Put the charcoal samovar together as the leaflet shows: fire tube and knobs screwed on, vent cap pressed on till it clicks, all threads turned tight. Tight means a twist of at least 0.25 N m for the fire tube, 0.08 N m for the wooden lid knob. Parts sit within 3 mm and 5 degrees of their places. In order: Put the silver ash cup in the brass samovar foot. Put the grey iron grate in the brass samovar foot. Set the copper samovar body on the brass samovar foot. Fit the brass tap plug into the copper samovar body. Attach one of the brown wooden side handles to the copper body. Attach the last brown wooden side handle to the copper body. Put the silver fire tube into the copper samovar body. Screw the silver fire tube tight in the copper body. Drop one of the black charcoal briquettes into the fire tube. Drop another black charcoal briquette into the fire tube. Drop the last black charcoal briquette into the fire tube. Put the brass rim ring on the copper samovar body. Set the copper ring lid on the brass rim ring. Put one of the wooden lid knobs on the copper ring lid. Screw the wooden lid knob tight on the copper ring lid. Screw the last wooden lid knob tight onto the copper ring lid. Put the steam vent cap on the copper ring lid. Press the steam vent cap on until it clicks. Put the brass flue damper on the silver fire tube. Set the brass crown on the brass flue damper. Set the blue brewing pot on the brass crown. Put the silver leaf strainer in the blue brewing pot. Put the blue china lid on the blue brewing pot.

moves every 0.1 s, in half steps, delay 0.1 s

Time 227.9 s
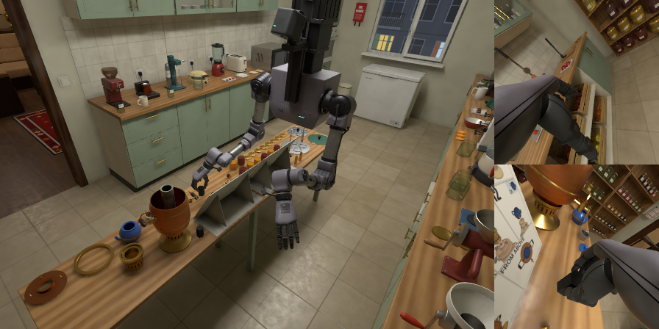C534 R437746557500600500413500450028t515524624i522568625m505567625r488541558l473539553e518689624 L539698425517597481513517598096t515512623i526395624m505394625r484394622l460398603e595687504

R473416445500502500500r500501498l500501498
R473416445
R473416445500502498500
R471416446500504498500
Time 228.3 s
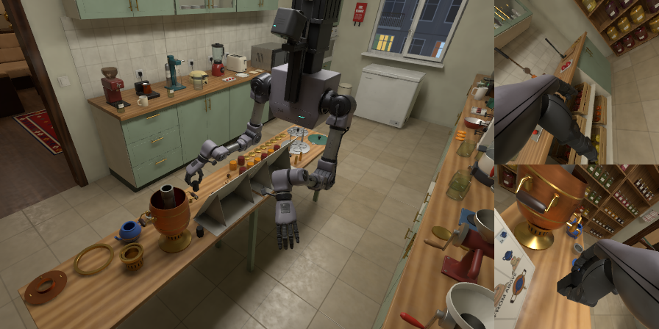C534 R431728546500600500413500451028t515524624i522568625m505567625r488542556l472540551e511690612 L539698425517597481513517598096t515512623i526395624m505394625r484394622l460398603e595687504

R471414444
R473416445500502500500
R473416445
R473414447500502500500
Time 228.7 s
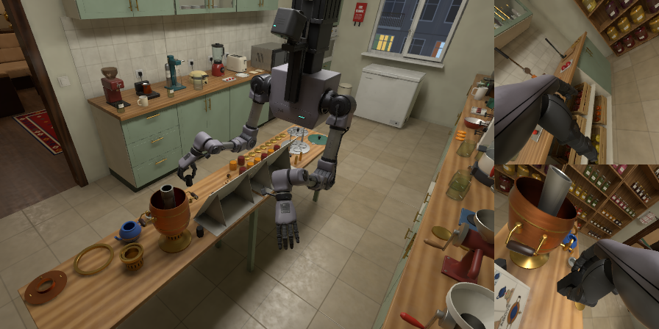C534 R425709534500600500412500453028t515524624i522568625m505567625r488542556l472540551e503689596 L539698425517597481513517598096t515512623i526395624m505394625r484394622l460398603e595687505

R473414445500502500500
R473416445502502500500
R473414445
R473416447500502500500
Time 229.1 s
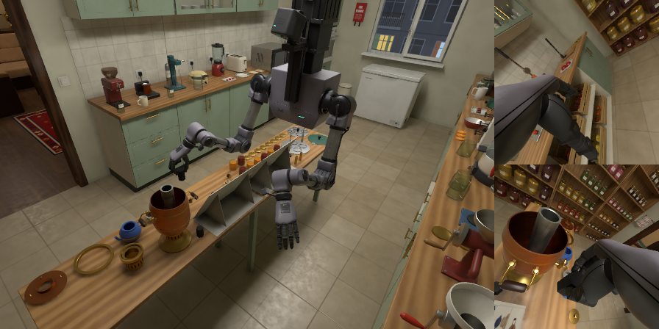C534 R419690521500600501411501454028t515524624i522568625m505567625r488542556l472540551e494683577 L539698425517597480513517598096t515512623i526395624m505394625r484394622l460398603e595687505

R473416447500504500500
R473416445
R476426439500506502500
R481444436500508502500
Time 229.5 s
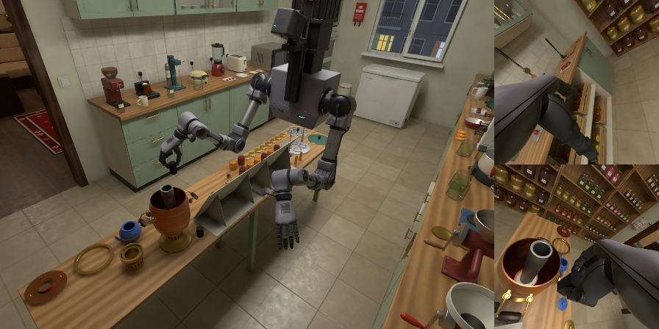C534 R413673509500600501410500457028t515524624i522568625m505567625r488542556l472540551e486672560 L539698425517597481513517598096t515512623i526395624m505394625r484394622l460398603e595687505

R490472427500514500500
R495496422500518500500
R501514421500520502500
R504522432500520502500
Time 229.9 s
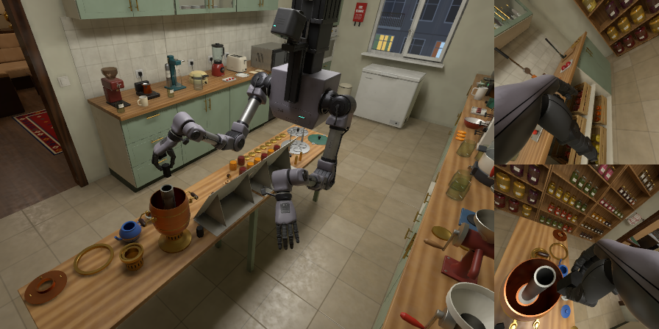C534 R412670493500600501405501469028t515524624i522568625m505567625r488542556l472540551e488662547 L539698425517597480513518598096t515512623i526395624m505394625r484394622l460398603e595687505

R505522450500514502500
R503514468498508502500
R500506486
R501502496500502500500
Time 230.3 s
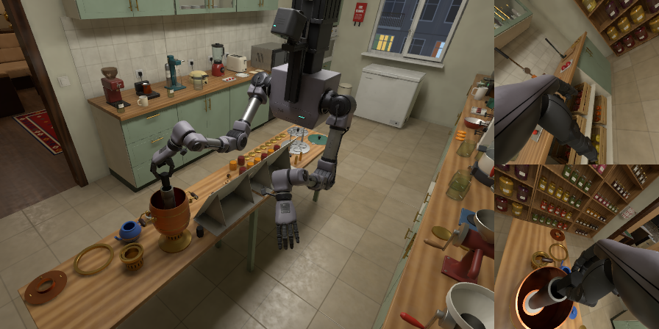C534 R413674485500600500403500476028t515524624i522568625m505567625r488542556l472540551e489658542 L539698425517597481513517598096t515512623i526395624m505394625r484394622l460398603e595687504

hold
Rt500515497r500501500l500501500
hold
hold
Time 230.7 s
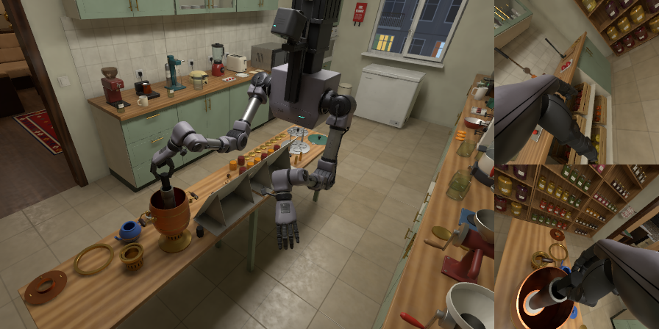C534 R413674485500600501403500476028t515524624i522568625m505567625r488543556l472540551e490658542 L539698425517597481513517598096t515512623i526395624m505394625r484394622l460398603e595687504

hold
hold
R500502500
R500508500498500500500
R500510500
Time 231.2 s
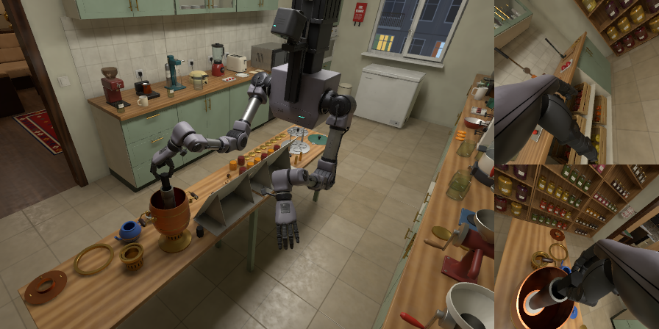C534 R413674485500600500403500476028t514524624i522568625m505568625r488543556l472541551e490659543 L539698425517597481513517598096t515512623i526395624m505394625r484394622l460398603e595687504

R500510500
R500510500
R500512500
R500510500
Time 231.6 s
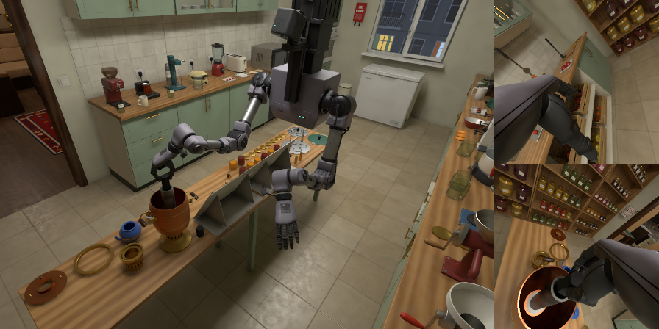C534 R413677485500600500403500476028t514524624i522568625m505568625r488543556l472541551e490659543 L539698425517597481513517598096t515512623i526395624m505394625r484394622l460398603e595687504

R500510500
R500510500t502515496
R500508500
R500508500
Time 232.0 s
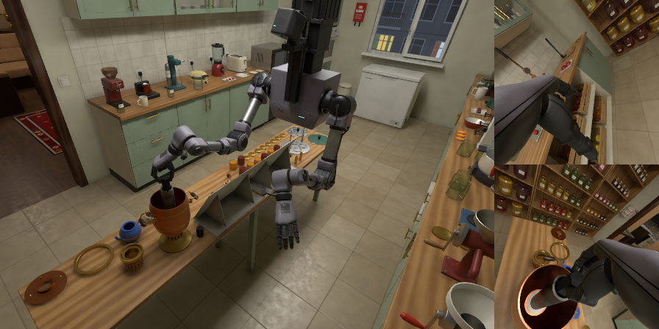C534 R413679485500600500403500476028t515525624i522568625m505568625r488543556l472541551e490660544 L539698425517597481513517598096t515512623i526395624m505394625r484394622l460398603e595687504

R500508500
R500508500
R500508500
R500510500
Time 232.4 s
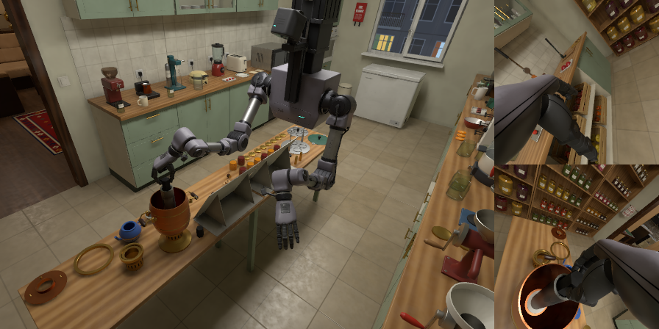C534 R413681485500600500403500476028t515525624i522568625m505568625r488543556l472541551e491661544 L539698425517597481513517598096t515512623i526395624m505394625r484394622l460398603e595687504

R500510500
R500508500
R500508500
R500510500
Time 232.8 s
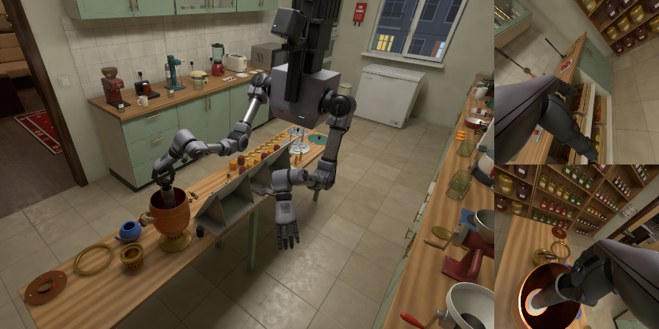C534 R413683485500600500403500476028t515525624i522568625m505568625r488543556l472541551e491661545 L539698425517597481513517598096t515512623i526395624m505394625r484394622l460398603e595687504

R500510500
R500508500
R500506500
hold
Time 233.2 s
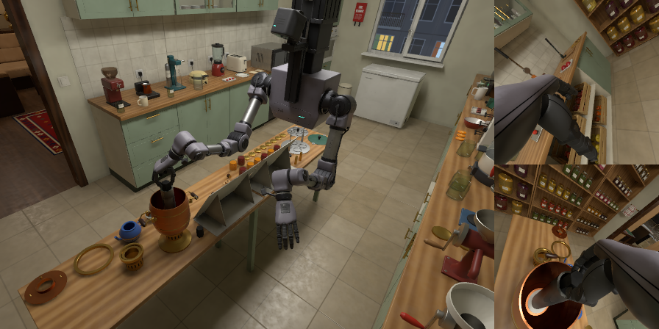C534 R413685485500600500403500476028t515525624i522568625m505568625r488543556l472541551e491662545 L539698425517597481513517598096t515512623i526395624m505394625r484394622l460398603e595687504

hold
Rt502513497i500494498
Rt501506499i500497499m500497499
Rt499500500i500501500m500501500
Rt499499500
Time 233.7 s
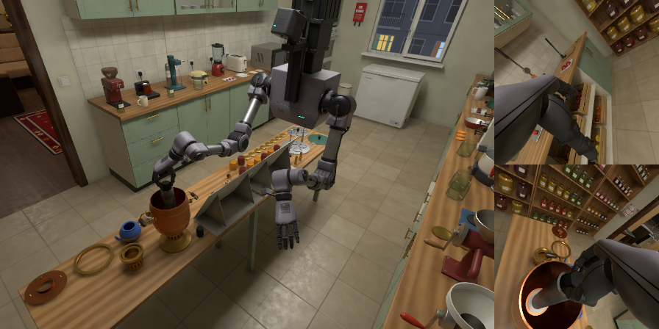C534 R413685485500600500403500476029t515524624i522568625m505568625r488543556l472541551e491662545 L539698425517597481513517598096t515512623i526395624m505394625r484394622l460398603e595687504

Ri500501500m500501500
Rt500499500i500501500m500501500
Rt500498500i500502500m500502500
Rt500495500i500505500m500506500r500499502l500499502
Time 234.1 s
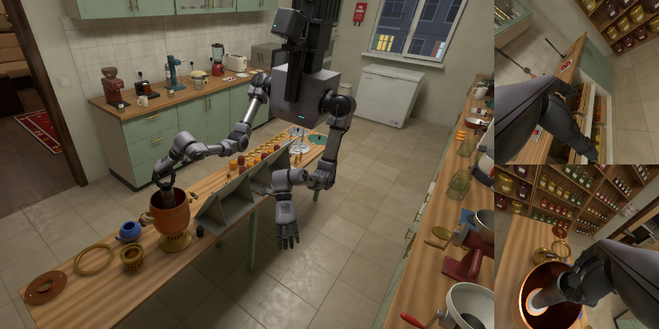C534 R413685485500600500403500476032t514523625i523570625m505570626r488543556l472541551e491662545 L539698425517597481513517598096t515512623i526395624m505394625r484394622l460398603e595687504

Rt501496500r500499505l501498505
Ri500504500r500499505l501497506
Rr500499505l500498505
Rr500499505l500499504
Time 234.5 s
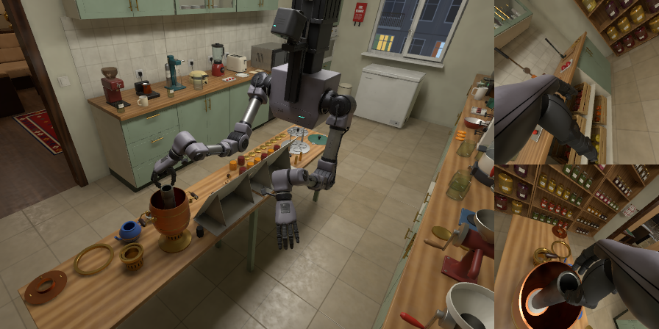C534 R413685485500600500403500476041t515519625i523575625m505575626r488542560l473538556e491662545 L539698425517597481513517598096t515512623i526395624m505394625r484394622l460398603e595687504

Rr500499504
R500496500r500499503 L499502506
R500490500 L498502510
R500480502 L498502514
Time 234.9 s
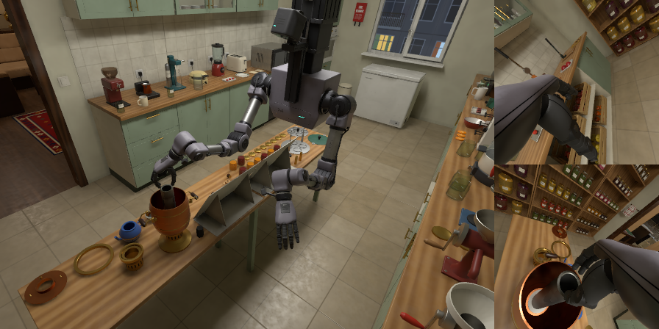C534 R413685485500600500403500476042t515518625i523575625m505575626r489540565l473537559e491662545 L539698425517597481513517598096t515512623i526395624m505394625r484394622l460398603e595687505

R500474500 L500504514
R500470500 L499504516
R500472500 L498504514
R500478500
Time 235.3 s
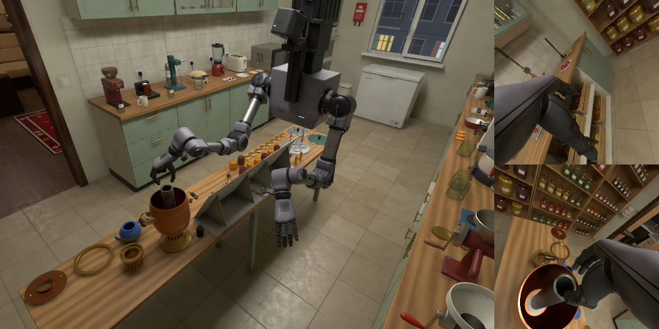C534 R413679485500600500403500476042t515518625i523575625m505575626r489540566l473537559e490660544 L538699429517597481513517598096t515512623i526395624m505394625r484394622l460398603e594688509

R500486500
R500494500
R500498500
hold
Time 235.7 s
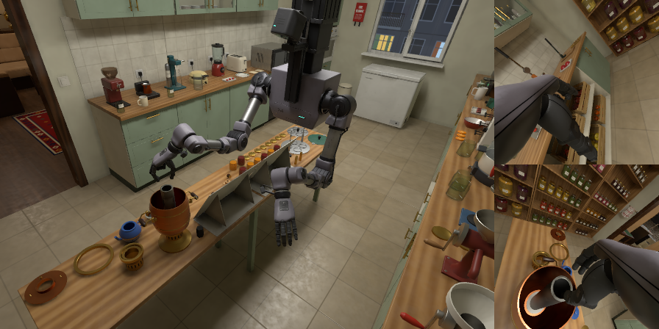C534 R413676485500600500403500476042t515518625i523575625m505575626r489540566l473537559e490659543 L538699429517597481513517598096t515512623i526395624m505394625r484394622l460398603e594688510

hold
R500496500 L500496500
R500484500e500484500 L500484500e498484500
R500474500e500472500 L500474500e500472502
R498476500e500474500 L498476500e500474502
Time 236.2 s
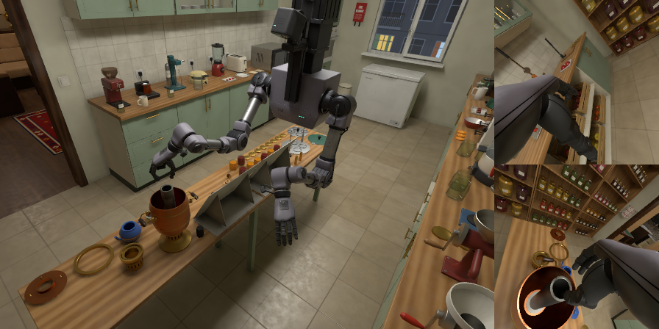C534 R413674485500600500403500476042t515518625i523575625m505575626r489540566l473537559e490658543 L538698429517597481513517598096t515512623i526395624m505394625r484394622l460398603e594687509

R500490500 L500490500e500488502
hold
hold
R500500500
